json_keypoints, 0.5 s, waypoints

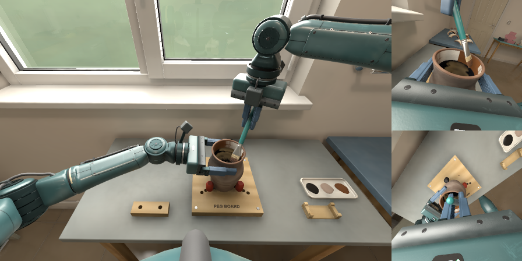R 468 -144 247, -1 1 -100, -51 -86 0, 11. L 434 -97 150, -1 -99 -12, -100 1 0, 93. Base. Head 0 40. Camera 114 0 518, 77 0 -64, 0 -100 0
{"right": {"points": [469.2, -144.6, 367.1, 476.2, -130.5, 247.1, 460.4, -157.1, 247.0]}, "left": {"points": [434.9, 22.5, 163.8, 377.4, -96.2, 149.8, 490.2, -97.2, 149.5]}, "base": [0.0, 0.0, 0.000], "head": [-0.001, 0.698]}

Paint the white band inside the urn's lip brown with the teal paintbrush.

{"right": {"points": [497.4, -95.2, 366.9, 493.1, -86.2, 246.9, 501.1, -104.8, 246.9]}, "left": {"points": [434.9, 22.4, 163.9, 382.6, -96.4, 149.8, 485.4, -97.1, 149.5]}, "base": [-0.1, 0.1, 0.000], "head": [-0.003, 0.697]}
